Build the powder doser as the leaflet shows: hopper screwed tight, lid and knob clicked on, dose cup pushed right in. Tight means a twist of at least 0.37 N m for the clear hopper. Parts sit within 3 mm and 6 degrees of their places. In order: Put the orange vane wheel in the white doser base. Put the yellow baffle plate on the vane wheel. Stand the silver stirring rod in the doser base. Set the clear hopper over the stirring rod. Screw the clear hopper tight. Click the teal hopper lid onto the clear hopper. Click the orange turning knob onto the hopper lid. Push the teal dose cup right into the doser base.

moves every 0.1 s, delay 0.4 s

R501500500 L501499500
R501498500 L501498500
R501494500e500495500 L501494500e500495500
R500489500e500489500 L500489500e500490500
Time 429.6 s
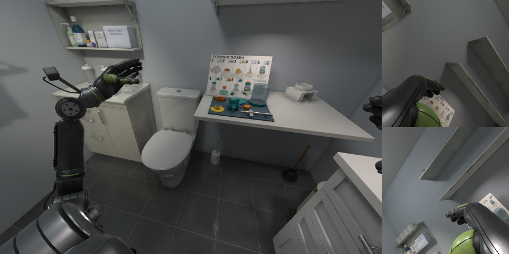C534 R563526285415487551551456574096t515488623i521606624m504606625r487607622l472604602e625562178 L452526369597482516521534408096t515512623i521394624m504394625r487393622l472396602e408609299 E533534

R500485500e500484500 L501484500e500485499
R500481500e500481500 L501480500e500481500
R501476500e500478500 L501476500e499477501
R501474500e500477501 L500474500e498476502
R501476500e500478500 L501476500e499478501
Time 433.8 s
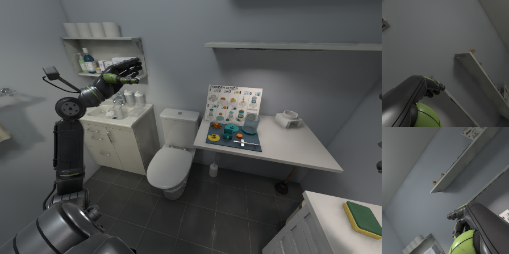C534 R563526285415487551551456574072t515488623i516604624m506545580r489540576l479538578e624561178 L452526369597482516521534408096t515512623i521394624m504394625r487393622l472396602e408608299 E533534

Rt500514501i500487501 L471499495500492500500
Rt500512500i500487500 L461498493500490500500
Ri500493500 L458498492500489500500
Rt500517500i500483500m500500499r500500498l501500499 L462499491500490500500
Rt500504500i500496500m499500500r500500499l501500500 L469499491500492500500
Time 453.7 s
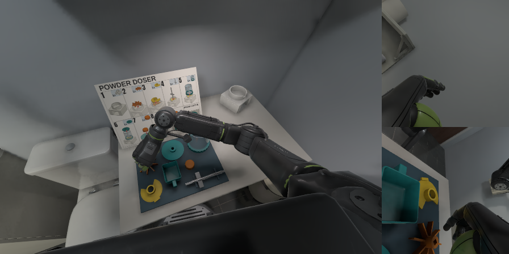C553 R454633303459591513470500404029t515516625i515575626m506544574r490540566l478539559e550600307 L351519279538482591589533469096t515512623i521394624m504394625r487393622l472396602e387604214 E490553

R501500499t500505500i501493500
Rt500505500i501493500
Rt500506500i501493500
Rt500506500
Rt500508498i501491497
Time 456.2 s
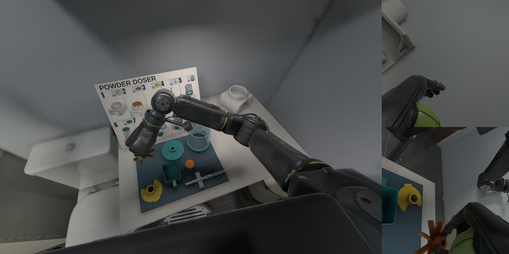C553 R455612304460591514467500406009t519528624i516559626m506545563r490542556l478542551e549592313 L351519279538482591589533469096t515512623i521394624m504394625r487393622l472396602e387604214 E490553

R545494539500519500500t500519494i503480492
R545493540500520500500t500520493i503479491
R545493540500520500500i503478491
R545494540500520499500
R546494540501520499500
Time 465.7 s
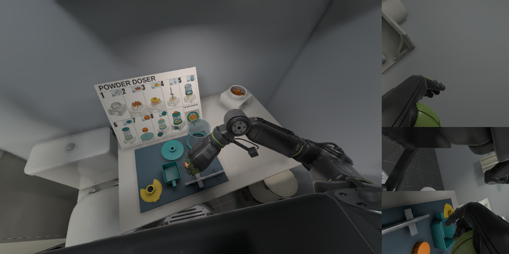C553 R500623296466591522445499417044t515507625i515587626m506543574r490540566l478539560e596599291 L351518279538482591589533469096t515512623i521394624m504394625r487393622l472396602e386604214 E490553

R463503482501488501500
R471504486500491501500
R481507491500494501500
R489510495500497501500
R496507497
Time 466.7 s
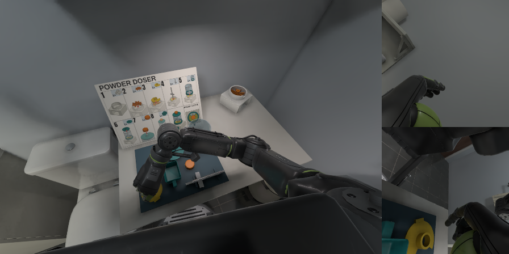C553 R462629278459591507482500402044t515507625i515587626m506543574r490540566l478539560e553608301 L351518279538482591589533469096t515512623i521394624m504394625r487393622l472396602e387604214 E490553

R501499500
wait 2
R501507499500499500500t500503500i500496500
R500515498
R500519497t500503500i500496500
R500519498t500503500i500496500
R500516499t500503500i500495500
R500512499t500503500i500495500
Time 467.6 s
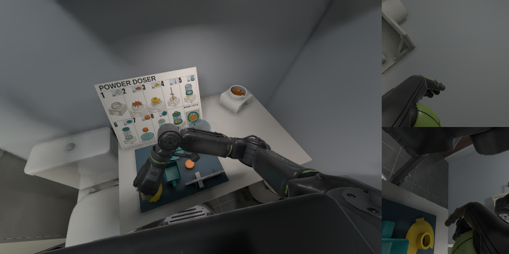C553 R462630278458591507482500402043t515507625i515586626m506543574r490540566l478539560e553608301 L351518279538482591589533469096t515512623i521394624m504394625r487393622l472396602e387604214 E490553

R500509499t500503500i500495500
R501507500t500503500i500494500
R501504500t500504500i500494500
Rt500504500i500494500
Rt500505500i500494500
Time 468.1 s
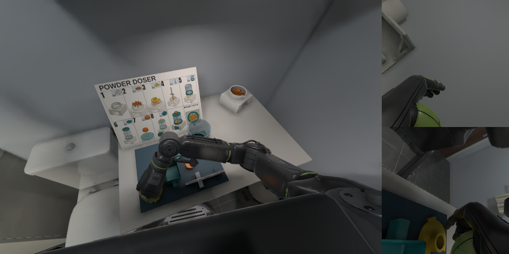C553 R461639278458591507483500402034t515512625i515578626m506543574r490540566l478539560e554611298 L351518279538482591589533469096t515512623i521394624m504394625r487393622l472396602e387604214 E490553

Rt500505500i500493500
Rt501505500i501493500
Rt501505500i501493500
Rt501506500i501492500
Rt500505500i501492500
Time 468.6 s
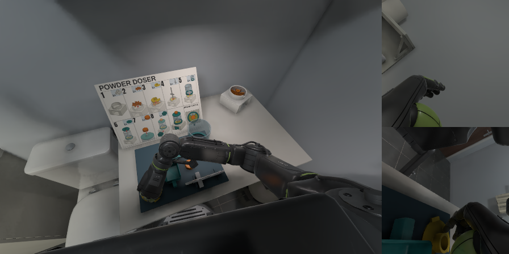C553 R461641278458591507483500402026t514516625i515571626m506543574r490540566l478539560e555611297 L351518279538482591589534469096t515512623i521394624m504394625r487393622l472396602e387604214 E490553

Rt500502500i500495499
Rt501512497i502486495m500500499r500500499l500500499
Rt502523493i504477491m500500497r500500497l501500497
Rt503531489i505471487
Rt503531490m500500497r500500497l501501497
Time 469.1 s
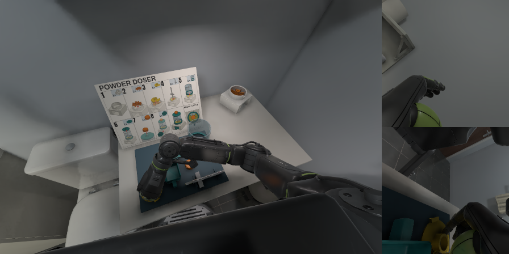C553 R461641278458591507483499402017t515522625i515565627m506543574r490540566l478539560e555611297 L351518279538482591589534469096t515512623i521394624m504394625r487393622l472396602e387604214 E490553

Ri505471487m500500497r500500497l501501497
Rm500500497
Rm500500497r500500497l500500498
R501499500
R501489500m500500497r500501497l500500498
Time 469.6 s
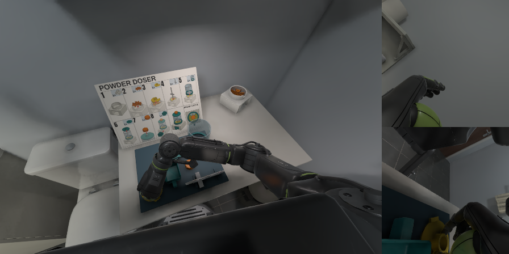C553 R461641278458590507483499402015t516523624i517563626m506544571r490540563l479539557e555611297 L351518279538482591589533469096t515512623i521394624m504394625r487393622l472396602e387604214 E490553

R501476500t503527492i504474490m500500497l500501498
R502463500t502518495i502482494m500500497r500501498
R507457500t502515497i502486496m500501497r500501498l500501499
R523457502500502500500t501515497l500501499
R540463504500503500500m500501499r499501499
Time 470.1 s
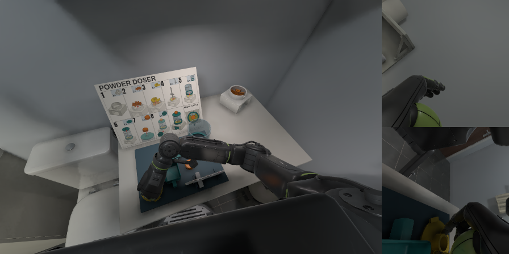C553 R461640278458591507483500402015t515523624i516562626m507544567r490540559l479540553e554611297 L351518279538482591589533469096t515512623i521394624m504394625r487393622l472396602e387604214 E490553

R553474506500503500500t501517496i503484495r499502499
R559483507500503500500t501520495i503481493
R561489506500503499500t501522494i503478492r500501500
R561491507499503499500t502525492i503475490e561488481
R560491511499503500500t502528491i504473489
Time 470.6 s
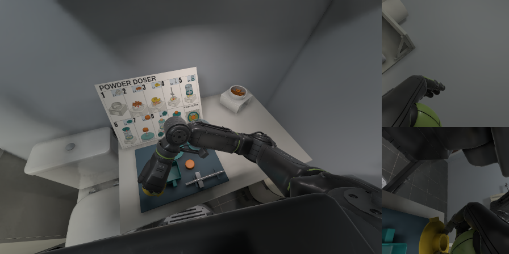C553 R470619279458591508480500402016t516523625i516563626m507545563r490542556l478541551e560605303 L351519279538482591589533469096t515512623i521394624m504394625r487393622l472396602e387604214 E490553

R558491516500504500500t503530490i506471487
R554490524500504499500
R549490534499504499500
R541491543499503500500
R536491550500503500500
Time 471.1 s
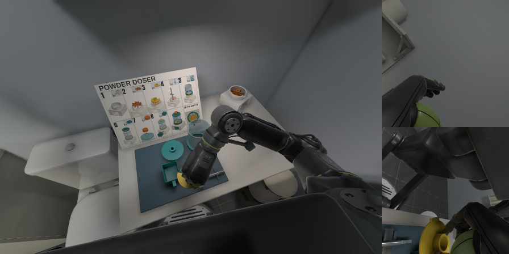C553 R502613284459591511474500403016t515523624i515563626m507545563r490543556l478542551e592598296 L351519279538482591589534469096t515512623i521394624m504394625r487393622l472396602e386604214 E490553

R533491553500504500500
R531492553500504499500
R530497553500504499500
R529505551501503500500
R523525540501502500500
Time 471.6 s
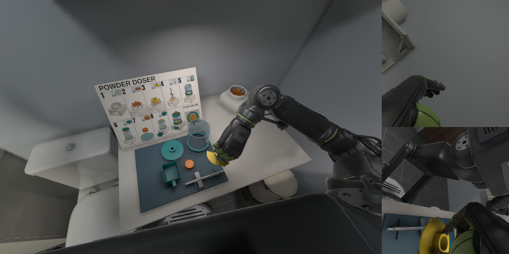C553 R526608304460591513468500405015t515523624i515563626m507545563r490543556l478542551e611584288 L351519279538482591589534469096t515512623i521394624m504394625r487393622l472396602e386604214 E490553

R516543528500502499500
R509552514
R504551504
R501544499
R500535498
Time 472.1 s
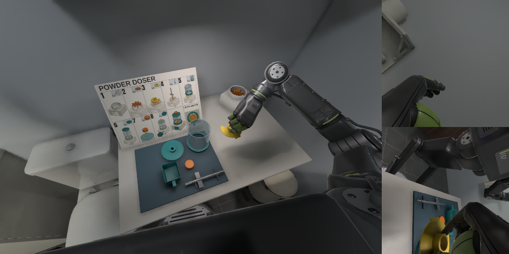C553 R540610330460591515462499407015t515523624i515563626m507545563r490543556l478542551e609583291 L351519279538482591589534469096t515512623i521394624m504394625r487393622l472396602e386604214 E490553

R501527499
R501520499t502522494i504478492
R501511499t501514497i503485496
hold
Ri502485495
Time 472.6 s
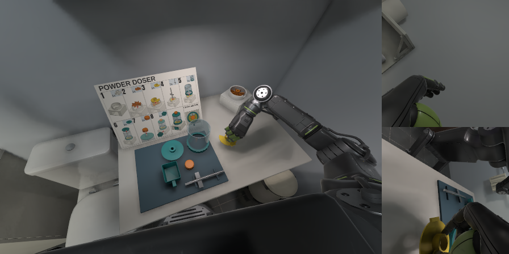C553 R543635334461591515461499408015t515523624i515563626m507545563r490543556l478542551e606591288 L351519279538482591589534469096t515512623i521394624m504394625r487393622l472396602e386604214 E490553

hold
hold
R501501500
R501503500
R501505500500500501500
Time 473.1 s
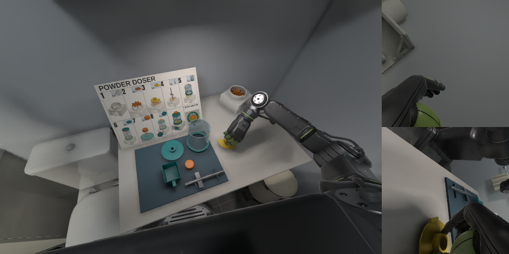C553 R543640334462591516461499408016t515523625i516563626m507545563r490543556l478542551e605592288 L351519279538482591589534469096t515512623i521394624m504394625r487393622l472396602e386604214 E490553

R501505500499500501500
R501504500
R500504500
R500503499
R501502499
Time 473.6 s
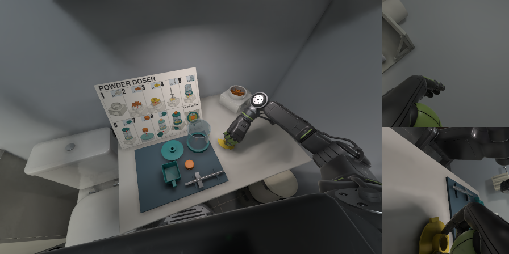C553 R543642334461591515461499408016t515523625i515563626m507545563r490543556l478542551e605593288 L351519279538482591589534469096t515512623i521394624m504394625r487393622l472396602e386604214 E490553

R501499499t501517496i502484495
Rt502515497i502485496
hold
hold
hold
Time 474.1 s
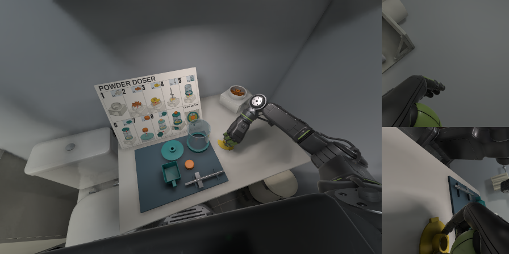C553 R543644334461591515461498408016t515523625i515563626m507545563r490543556l478542551e604594288 L351519279538482591589534469096t515512623i521394624m504394625r487393622l472396602e386604214 E490553

hold
R501499500t501511498i502488497
Rt500504499i500496499
Rt500499500i500501500
R501497500t500497500i500503500
R500489499499502499500t500495500i500505500
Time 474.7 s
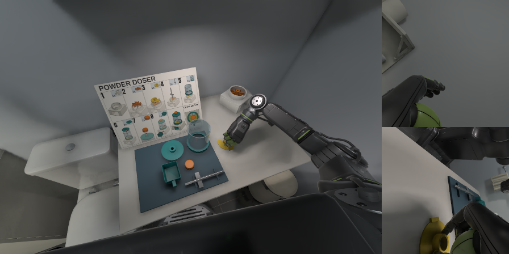C553 R543644334461591515461498408016t515523625i515563626m507545563r490543556l478542551e604594288 L351519279538482591589534469096t515512623i521394624m504394625r487393622l472396602e386604214 E490553

R500481499498506497500t500484499i500520498m500499505r500498503l500499504
R499482499494513495500t500483500i500522499m500499504r500499503l500499503
R498486500491520493500t500491500i500515499m500500506r500498506l501498506
R498490500489526491500m500500506r500499504l500500503
R498492500487529490500m500500506l500500503
R498493500487530489500m500499504r500500502l500500502
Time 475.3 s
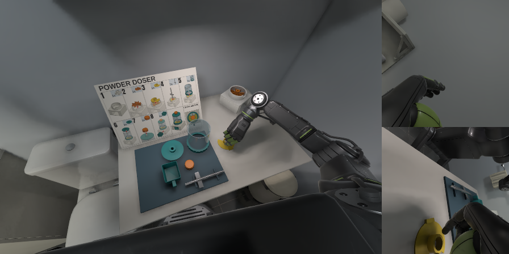C553 R543640334463592515458498409028t515516625i515572626m507545564r490543557l478541552e605592288 L351519279538482591589534469096t515512623i521394624m504394625r487393622l472396602e386604214 E490553

R498493500488531490500r500500502
R498493500491532491500m500500501r500500502
R498494499494533491500r500500502l501500501
R499494499498534492500
R499493499503534493500
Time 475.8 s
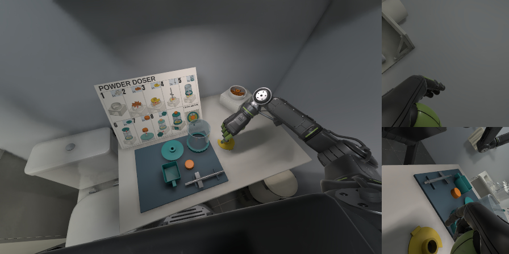C553 R542635334485599507421492440044t515506624i515587625m507544573r490541563l478540558e607590287 L351519279538482591589534469096t515512623i521394624m504394625r487393622l472396602e386604214 E490553

R499493498507534494500l500499501
R498494497510533494500
R498495497513531494500
R497495497516530494500
R498496498516528494500
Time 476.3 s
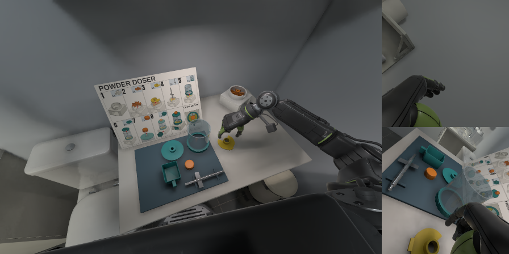C553 R542632334503600502400503498044t515506625i515587625m507544574r490541565l479540559e614586281 L351519279538482591589534469096t515512623i521394624m504394625r487393622l472396602e386604214 E490553

R498497499515525495500
R499498500512521496500
R499500501510517497500
R500505501507512497500
R501509500504507498500
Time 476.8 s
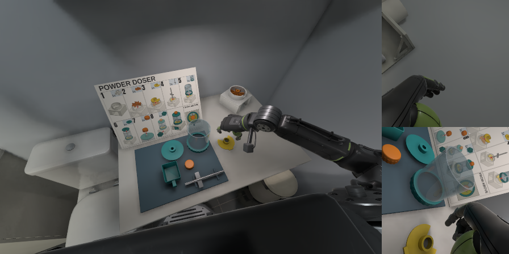C553 R541629334520596520415506553044t515506625i515587625m507544574r490541565l478539560e618585275 L351519279538482591589534469096t515512623i521394624m504394625r487393622l472396602e386604214 E490553

R502506500502503499500
hold
R501500500
hold
hold
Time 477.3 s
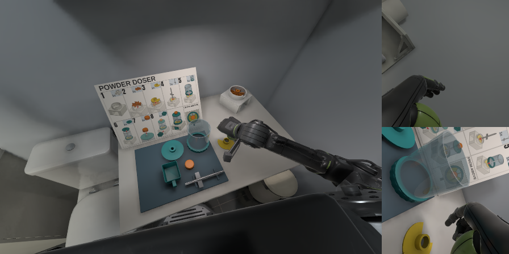C553 R541631334531591528434500575044t515506625i515587625m507544574r490541565l478539560e612595274 L351519279538482591589533469096t515512623i521394624m504394625r487393622l472396602e386604214 E490553

hold
R501508501t500504500i500495500
R501516502
R501520502t500504500i500495500
R502518502t500504500i500495500
R502516501i500495500
R502513500t500503500i500495500
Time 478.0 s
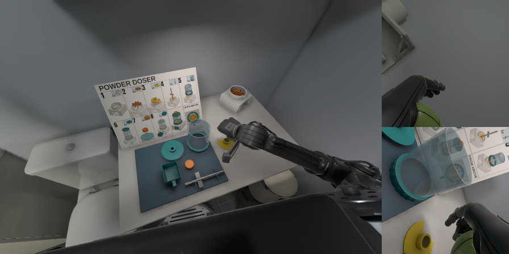C553 R541632334532591528434500575043t515507625i515586625m507544574r490541565l478539560e612596273 L351519279538482591589534469096t515512623i521394624m504394625r487393622l472396602e386604214 E490553

R501510500t500503500i500495500
R501507500t500504500i500495500
R501504500t500504500i500495500
Rt500504500i500495500
Rt500505500i500495500
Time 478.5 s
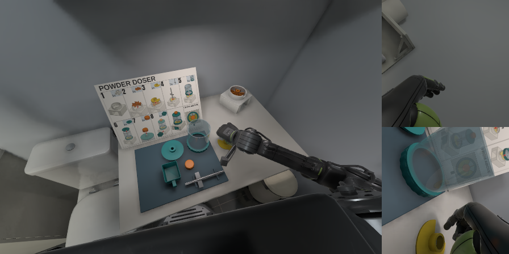C553 R541642335532591528434500575033t515513624i515578625m507544574r490541565l478539560e611599270 L351519279538482591589534469096t515512623i521394624m504394625r487393622l472396602e386604214 E490553

Ri500495500
Rt501505500i500495500
Rt501505500i500499500
Rt501505500
Rt501506500
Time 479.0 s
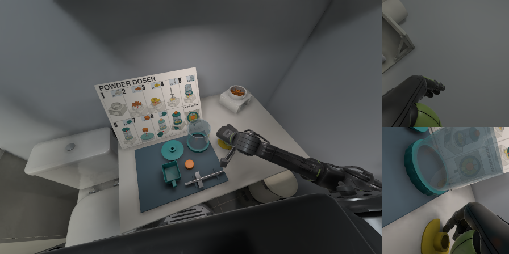C553 R541644335532591528434500575024t514518625i515570625m507544574r490541565l478539560e611599270 L351519279538482591589534469096t515512623i521394624m504394625r487393622l472396602e386604214 E490553

Rt501506500
Rt501506500
Rt501506499i501492499l501500499
Rt502515496i503481495m500500498r500500498l501501498
Rt503525491i504472490m500500497r500500497l501500497
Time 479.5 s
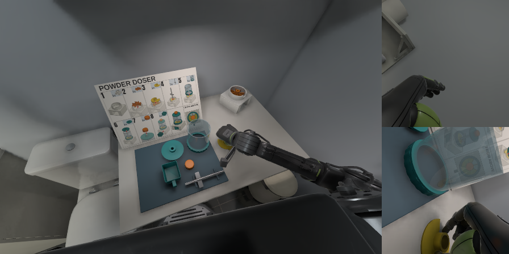C553 R541644335532591528434500575017t514524625i515569626m507544574r490541565l478539560e611599270 L351519279538482591589534469096t515512623i521394624m504394625r487393622l472396602e386604214 E490553

Rt503521493i503478492m500500497l501500497
Rt502512496i502487496m500500497r500500497l501500497
Rm500500497r500500497
R501497500t502513497i502488497m500500497l500500498
R501488500m500500497r500500497l500500498
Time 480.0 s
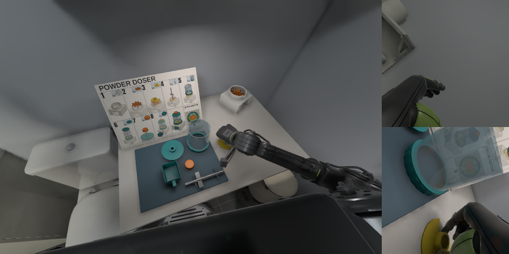C553 R541644335532591528434500575014t514527625i515567625m507544572r490541564l479539558e611599270 L351519279538482591589534469096t515512623i521394624m504394625r487393622l472396602e386604214 E490553

R501478502
R501470508502498502500m500500497r500501497l500501498
R501465517504495505500
R502467532508490508500m500500497l500501498
R503473544511486511500
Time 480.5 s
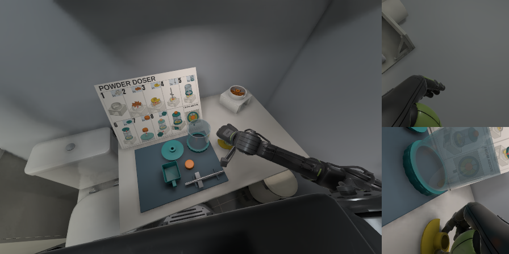C553 R542642335532591528434500575015t515526624i515566625m507544567r490540560l479539554e611599270 L351519279538482591589534469096t515512623i521394624m504394625r487393622l472396602e386604214 E490553

R504478551512485513500t501515496i502486496m500501498r499501499l500501499
R505479553511485513500t501518495i502483495
R509480554509486510500t502521494i503481494r500501499
R514480554505489505500t502523493i503478493r500501499l500501500
R520479553500494498500t503526492i504475491
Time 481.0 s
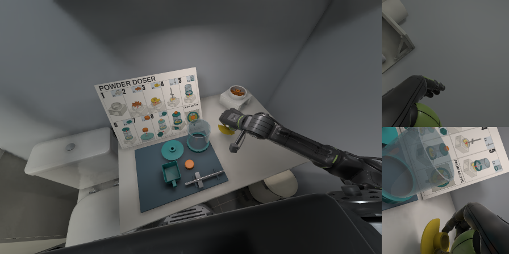C553 R541626349518590541425485565014t515526624i515567625m507544563r490541557l479540552e616590274 L351519279538482591589534469096t515512623i521394624m504394625r487393622l472396602e386604214 E490553

R524477551496497492500t503528490i504473489
R526478548492500487500
R528480546489502484500
R528485541488502483500
R525492536489502484500
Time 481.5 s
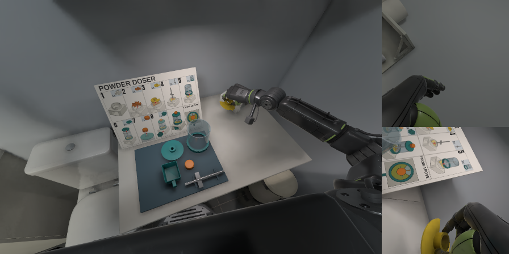C553 R546615378497585552416470546014t515526624i515566625m507545562r490543556l478542551e615579284 L351519279538482591589534469096t515512623i521394624m504394625r487393622l472396602e386604214 E490553

R518504525492502488500
R511516513496502493500
R506521504
R503519500500500499500t502520494i504480494
R501511499t501512497i502488497
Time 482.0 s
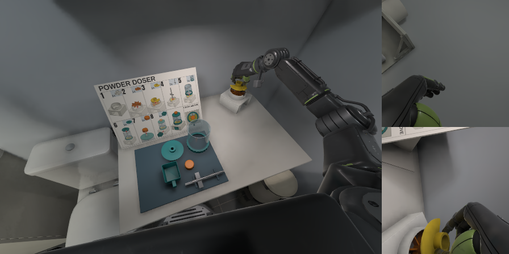C553 R561607401522591535413502549014t515527624i515566625m507545562r490543556l478542551e599572305 L351519279538483591589533469096t515512623i521394624m504394625r487393622l472396602e386604214 E490553

R501503499
hold
Rt501513497
hold
hold
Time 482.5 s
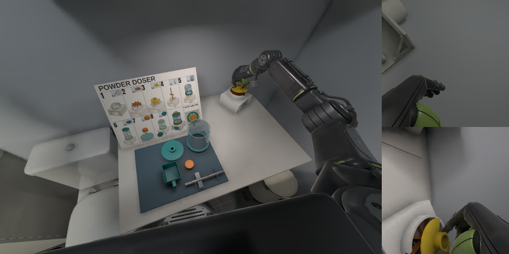C553 R563615405528591531414509550014t515526624i516567625m507545562r490543556l478542551e594574309 L351519279538482591589534469096t515512623i521394624m504394625r487393622l472396602e386604214 E490553

R500500499499500499500
R500502500498500499500
R499503500498500499500
R499503500498500498500
R500503500
R501503499
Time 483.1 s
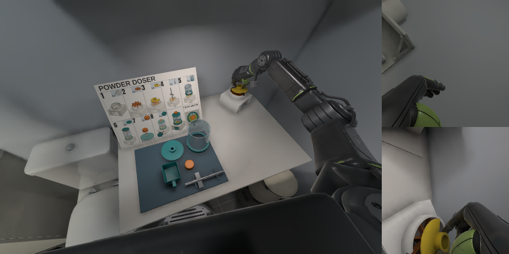C553 R563616405529591530414511550015t514526624i515566625m507545562r490543556l478542551e594574309 L351519279538482591589534469096t515512623i521394624m504394625r487393622l472396602e386604214 E490553

R501503499
R500501500
R499500500
R500500500
R501501499500500501500
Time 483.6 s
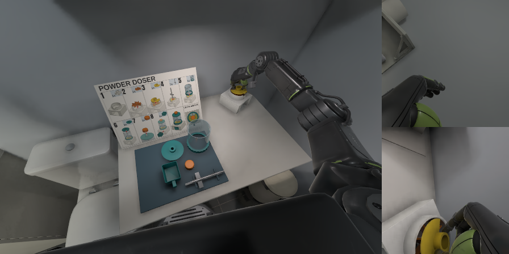C553 R563618405530591528414513550015t514526624i515566625m507545562r490543556l478542551e591574310 L351519279538482591589533469096t515512623i521394624m504394625r487393622l472396602e386604214 E490553

R502501498502500502500
R503500497504500504500
R503500497506500506500
R502501497506500506500e513503490
R502503497505500504500
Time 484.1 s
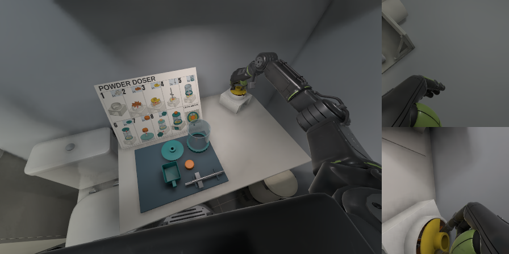C553 R563619405530591528414513550015t515526624i515566625m507545562r490543556l478542551e591574310 L351519279538482591589534469096t515512623i521394624m504394625r487393622l472396602e386604214 E490553

R501503498
R500504499501500501500
R500503500
R500503499
R501502499
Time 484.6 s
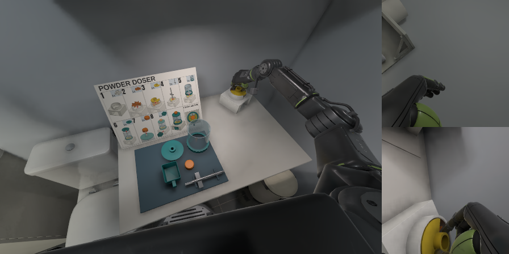C553 R564620404522590536414501551015t515526624i515566625m507545562r490543556l478542551e597576306 L351519279538482591589534469096t515512623i521394624m504394625r487393622l472396602e386604214 E490553

R501502499
hold
R500500499
hold
hold
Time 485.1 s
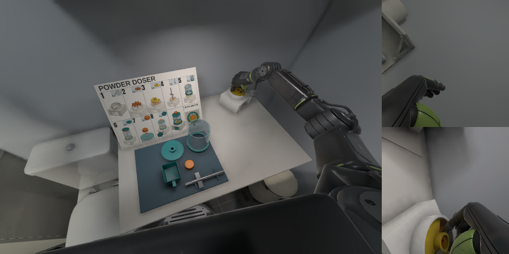C553 R564623405522590537414500551015t515526624i515566625m507545562r490543556l478542551e597577305 L351519279538482591589534469096t515512623i521394624m504394625r487393622l472396602e386604214 E490553

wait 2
Rt501510498i502491498
R501499499t500503499i500497499
R501498499t500499500i500501500
R501497499t500497500i500503500
R501491500t500495500i500505500
R501485500t501488500i500513500m500499505r500498504l501498503
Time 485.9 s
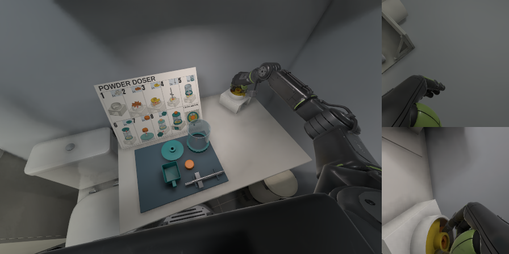C553 R563623405522590537414500551015t514525624i515567625m507545562r490543556l478542551e597578305 L351519279538482591589534469096t515512623i521394624m504394625r487393622l472396602e386604214 E490553

R500482499t501491500i500510500m500499506r500499504l500499503
R500482499t501495500i500506500m499500507r500498507l501498505
R501488499m499500506l500499503
Rm500500505r500500504
Rm500500504r500500502l500500502
